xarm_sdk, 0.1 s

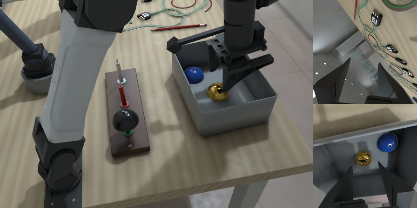R 419 -148 51, 12 0 -99, -8 100 -1, 70. L 270 306 110, 94 -13 -32, -11 76 -64, 75. Camera 228 -590 498, 6 66 -75, 98 -17 -7
right.set_servo_cartesian([418.8, -148.1, 51.1, -179.3, 7.1, -175.2])
right.set_gripper_position(793)
left.set_servo_cartesian([269.8, 306.2, 110.4, -116.7, 44.5, -117.2])
left.set_gripper_position(850)

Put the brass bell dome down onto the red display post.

right.set_servo_cartesian([418.2, -149.6, 50.2, -179.3, 7.0, -175.3])
